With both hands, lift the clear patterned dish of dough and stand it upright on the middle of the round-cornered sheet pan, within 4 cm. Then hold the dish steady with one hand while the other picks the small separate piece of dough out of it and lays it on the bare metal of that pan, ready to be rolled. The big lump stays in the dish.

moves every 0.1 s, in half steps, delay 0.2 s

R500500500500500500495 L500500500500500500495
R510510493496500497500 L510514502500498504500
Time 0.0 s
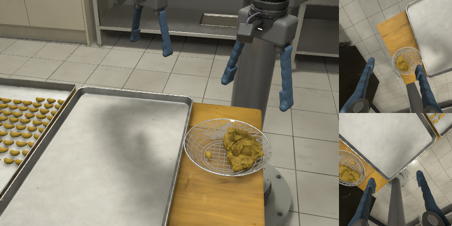C536 R485622503500600500428500569124e447562577 L543604412500600500427500569124e621555437

R522524482492502493476 L526538507504496512476
R539542467486504487500 L544568511506494520500
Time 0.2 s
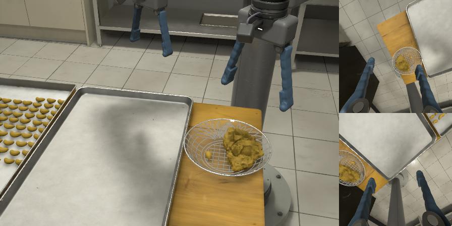C536 R485622503500600500428500569124e447562577 L543604412500600500427500569121e621556437

R551556454480504483468 L560592516507492528480
R559566448476506479500 L566606520508490534500
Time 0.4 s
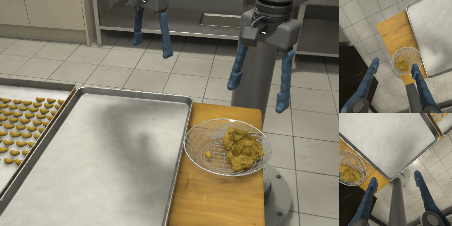C536 R488625500503600497428504569100e447565576 L546609413495600501426496567100e627559438

R564572445475506477474 L571612520510488537474
R567574441471506474500e525608510 L570616523509486540500
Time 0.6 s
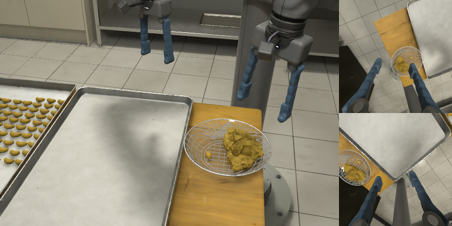C536 R492630496508599491430512570081e448572576 L551617415487599503425488565080e638565440

R567576439471506474470e531614511 L568616524510486542471
R567578439470508473500 L562616524511486544500
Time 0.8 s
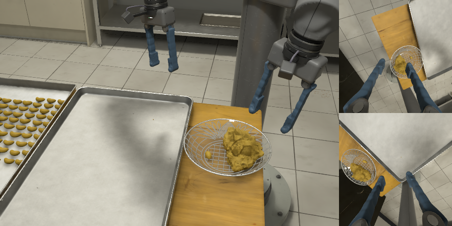C536 R497635492515598484432522570058e450580576 L557626416476597505425478562058e650569443

R566578437468508472484 L556614525512486546484
R561574439468508472500 L542606526511486544500
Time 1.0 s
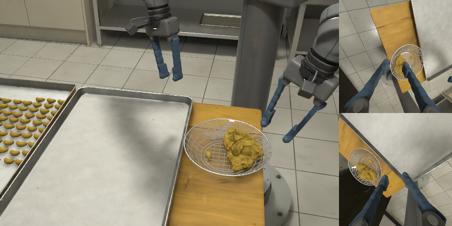C536 R503642487522595476435532569035e452589577 L562636419465593507426468558036e661570448

R557568444468508473500 L529596526509486545500
R547560451472508476500 L514578522509486540500
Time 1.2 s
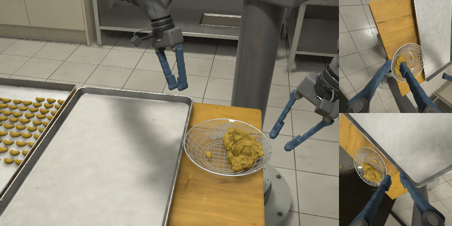C536 R508648482528590468440543567027e456598579 L566645421454588509428457554027e668570453

R538550460474506480500 L505564518508486537500
R528540468477506482500 L494546514506490529500
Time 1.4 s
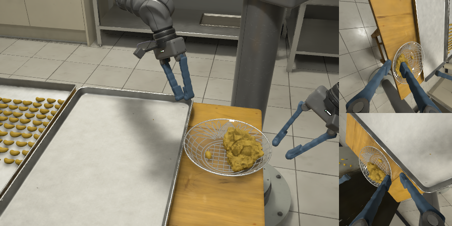C536 R512653478534585460445552565027e459605581 L567652423443582509432447551027e672570456

R521530476481504485500 L490534512505492522500
R514520484 L490522507504494516500
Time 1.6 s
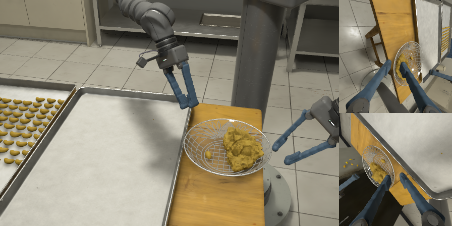C536 R515657475538581454448559562027e462610583 L567656424436576509435440547027e674570457

R506512490493502495500
hold
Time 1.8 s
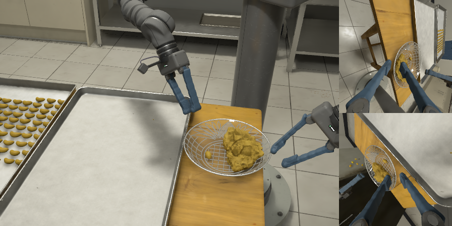C536 R516659473540577451451564560027e464613584 L566659425432573509438436545027e674571457

L498500501
R500500500
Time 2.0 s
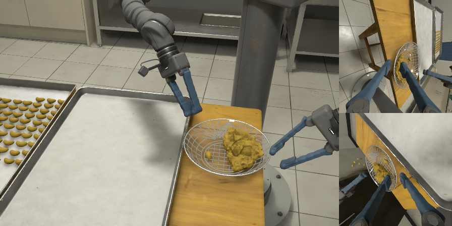C536 R517659473541576450452565559027e465614585 L566659425430571508438435545027e674572457

hold
R502502499 L496504502
R509512491 L488512508
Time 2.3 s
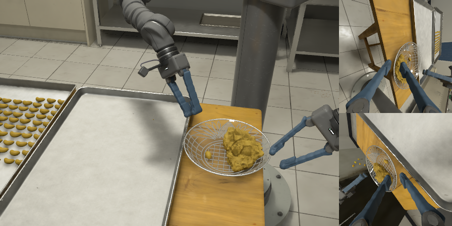C536 R517659472540576449452565559027e465614585 L566659425430571508438435545027e674572457

R516524483 L480524514
R523536475 L471536522
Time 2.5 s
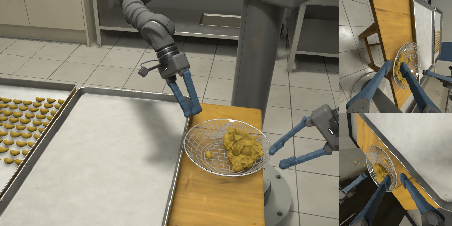C536 R517660472540576449452565559027e465614585 L566660426430571508439435545027e674572457

R523542470 L467542524
R523542470 L467542524
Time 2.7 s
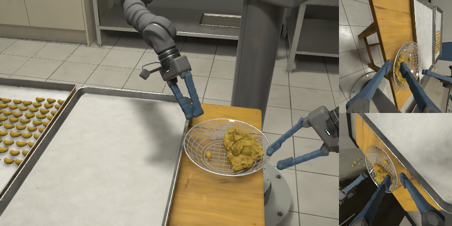C536 R519662470541576450452565559027e467616583 L564662427430571508439435545027e673574457

R520538474 L472538521
R519530479 L478530518
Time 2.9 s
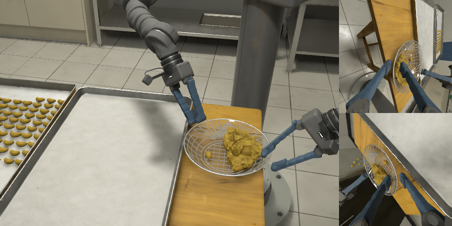C536 R520666468541576450452565559027e469617581 L561666429430571508439435545027e671577456

R514522484 L482524514
R508514489
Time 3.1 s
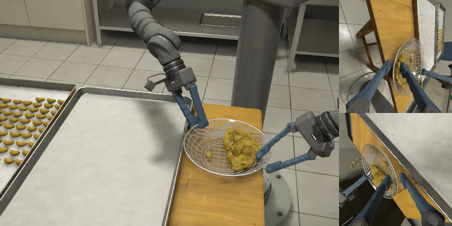C536 R522669466541576450452565559027e471618579 L559668431430571508439435545027e669579455

hold
hold
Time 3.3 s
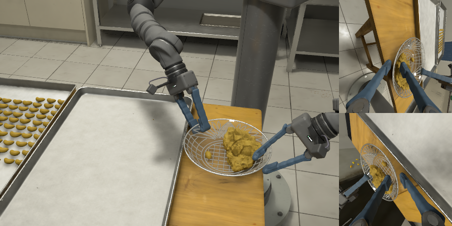C536 R523670465541576450452565559027e472619578 L558670432430571508439435545027e668580455

R500500500500500500473 L500500500500500500473
hold
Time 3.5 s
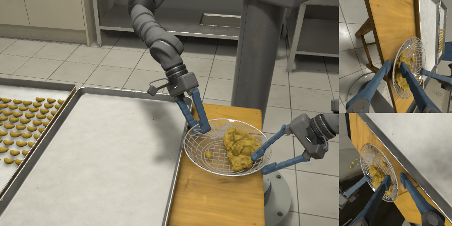C536 R523670465540576449452565559027e473619578 L557670432430571508438435545027e668580455

L500500500
R500500500
hold
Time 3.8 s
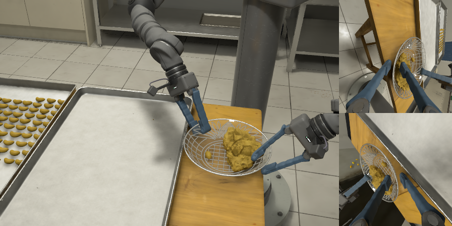C536 R523670465541576449452565559020e473619578 L557670432430571508439435545023e668580455

hold
hold
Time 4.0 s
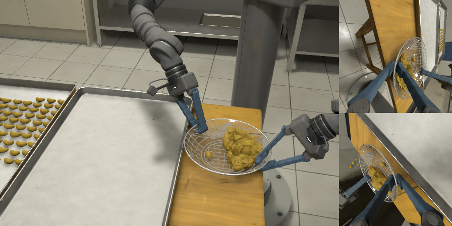C536 R523670465540576450452565560002e473619578 L558670431431571508438435545002e668580455

hold
R504486498 L498486501
R504472498 L498472501
R502458499 L498458501
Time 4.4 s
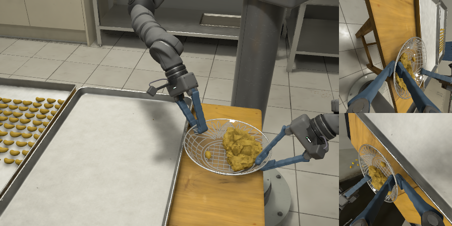C536 R523671465540576450452565560002e473619578 L558670432431571508439435545002e668580455

R502452499 L496450502
R502450499 L496450502
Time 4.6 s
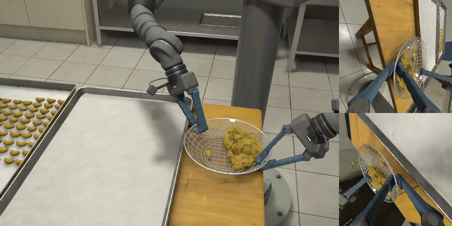C536 R523668465540576450452564560002e472618577 L558668431431571508438435545002e669579455

R502456499 L496454502
R502468499 L498468501
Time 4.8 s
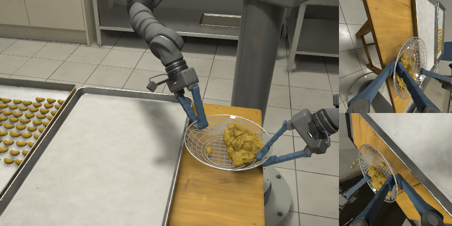C536 R523665465540576450452565560002e470617577 L558665432431572508438435545002e670577456

hold
hold
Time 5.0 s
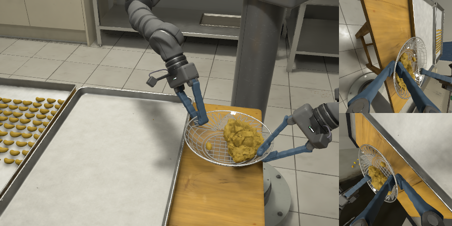C536 R523661465540576450452565560002e470615577 L558661432431572508438435545002e671575456

hold
hold
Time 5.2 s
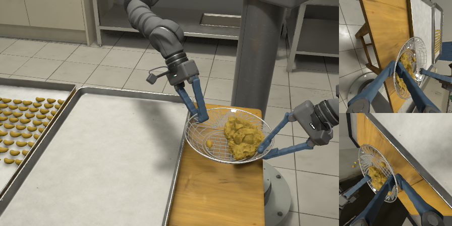C536 R523660465540576450452565560002e469615577 L558660432431571508438435545002e671575456

R482494500 L475494499
R458492501499502498500 L448492500500502500500
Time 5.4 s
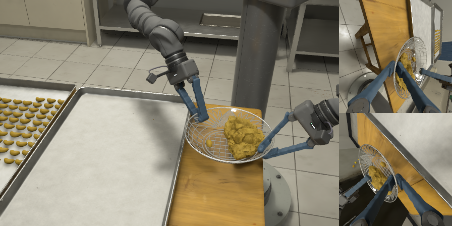C536 R523660465540576450452565560002e469615577 L558660432430571508439435545002e671575456

R428490503499504498500 L416488498500504500500e443532473
R408490504499506498500 L394488498500506500500e426538466
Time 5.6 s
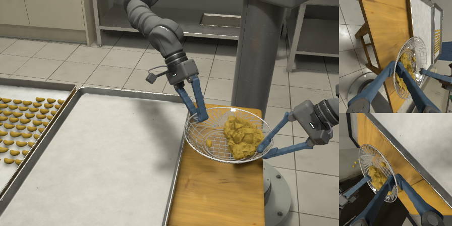C536 R520660465540576450452564560002e468614577 L555660432430571508439435545002e670576455

R393490506498506501500 L380488498500508500500
R384490506498506501500 L371488499502508499500
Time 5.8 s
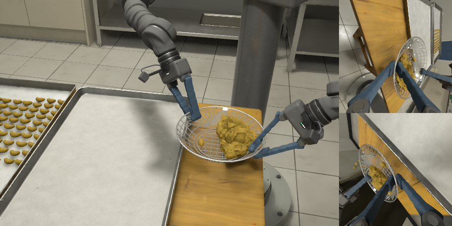C536 R514659465540576449454565561002e466613579 L548659431431572509439435546002e665579453

R381492505498508501500 L367490499502508499500
R379492506498508501500 L365490500502508499500
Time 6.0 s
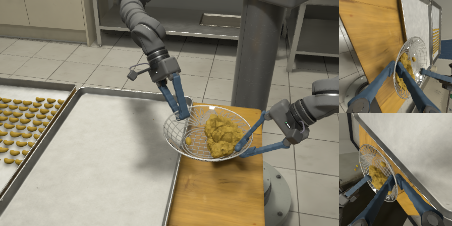C536 R505658466539576448455565561002e464612582 L538659431431572511440435548002e657583450

R378494507498508501500 L365492499501508502500
R378496507498508501500 L365492499501508502500
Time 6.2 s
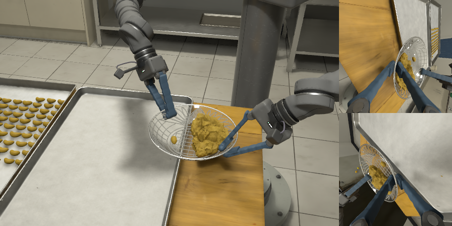C536 R495658466538576447456565562002e461610584 L528658431432572512441435549002e648586447

R379498506499508503500 L365496499500508500500
R378502504499508503500 L364498498500508500500
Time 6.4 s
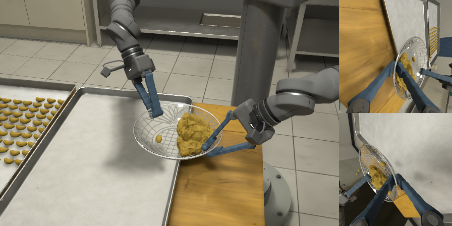C536 R485658467537576446458565563002e460608585 L517658431431571514443435550002e639589446

R378504504499508503500 L365502499500506500500
R378508504498508501500 L365506499500506500500
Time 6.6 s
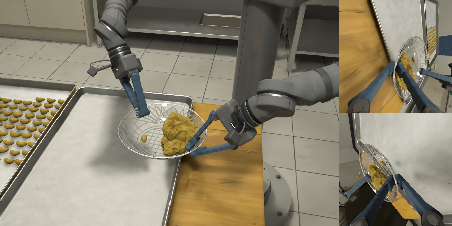C536 R476658467536576446459565564002e458607586 L507658430432572516444435552002e629592445

R382516506498508501500 L368512500502506499500
R388524506498508501500 L374520499502506499500
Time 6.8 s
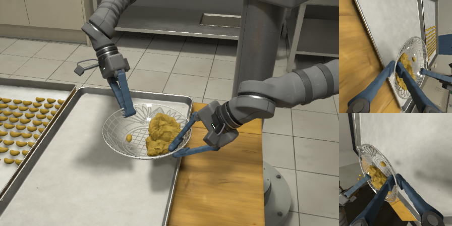C536 R466658468535576445460565565002e458606586 L496659430432572517445435553002e618594445

R405534504 L393530501500506500500
R425540503499506503500 L415538501
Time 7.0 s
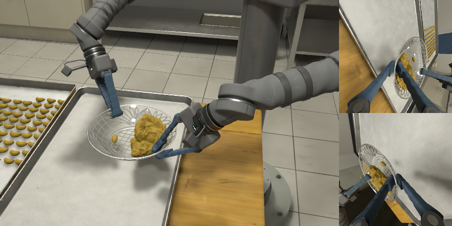C536 R457660468534576444462565566002e458605585 L486660430433572519446435554002e606596447

R449544501 L442540501501502502500
R470542499 L464540500
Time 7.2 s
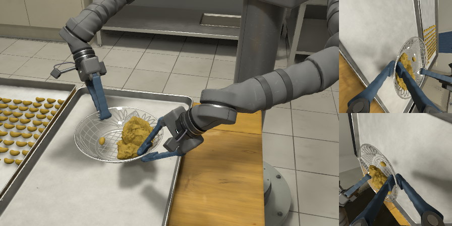C536 R450663469533576444463565566002e458605583 L479663430433572519447436555002e597598450

R484538499 L480536501
R493530499 L489528501
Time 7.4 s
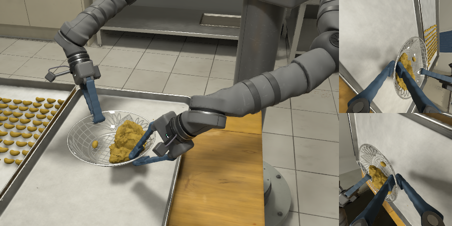C536 R447667469532576443464565567002e459605582 L475667430433572520447435555002e592600452

L495516503
hold
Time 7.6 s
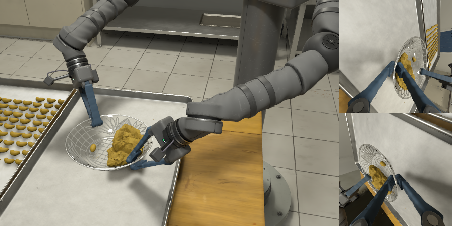C536 R446669469532576443464565567002e460606581 L474670430433571520448435555002e590601454

R502504499
hold
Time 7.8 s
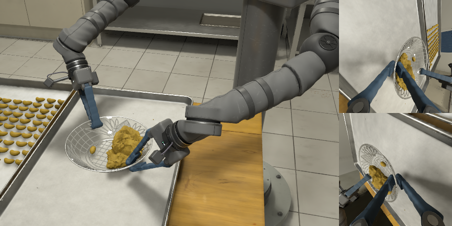C536 R446670469532576443464565567002e460606580 L474670430433571520447435555002e589601454

hold
R502504499501500502521
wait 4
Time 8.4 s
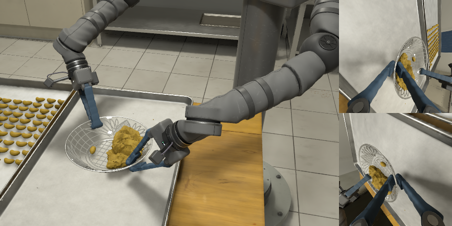C536 R446670469532576443464565567002e460606580 L474670430433571520447435555002e589601454

R498502501498500501500
R495490507
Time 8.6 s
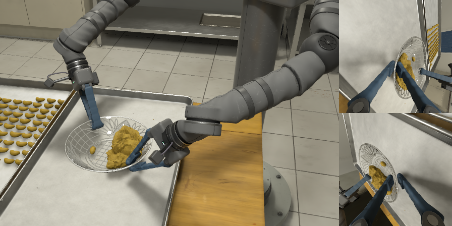C536 R446671469532576444463565567027e461606580 L474670430433571521447435554002e589601454

R489470517499498503500
R485456523500492509500
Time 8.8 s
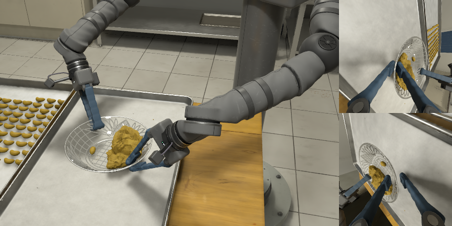C536 R446671469531576443463565567027e460607580 L474670430433571521447435554002e589601454

R486452521499484521500
R489460510500476531500
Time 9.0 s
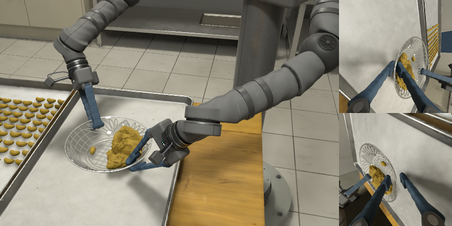C536 R445668470531576443463565566027e459606583 L474670430433571521447435554002e589601454

R493466499499470537500
R495472491500468540500
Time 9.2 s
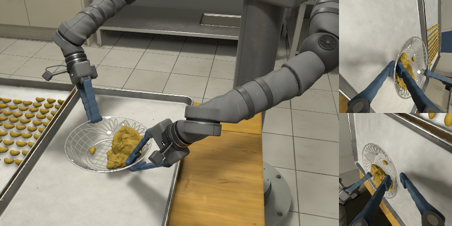C536 R444664472529578444456562564027e457604585 L474670430433571521447435554002e589601454

R499478485500468540500
R501478479500468540500
